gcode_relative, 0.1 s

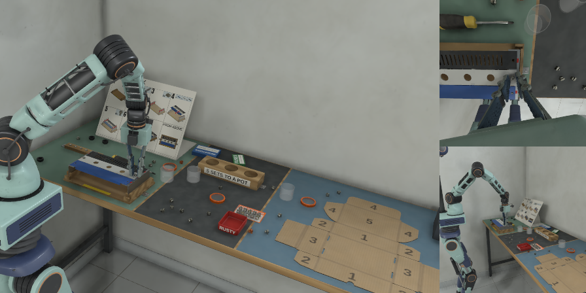R 471 -109 89, 0 0 -100, 26 -96 0, 17. Base. Camera -780 -921 962, 83 33 -45, 41 -91 9

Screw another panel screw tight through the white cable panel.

G91 G1 X0.0 Y0.0 Z0.0 A0.1 B-0.1 C-0.4 S0.2
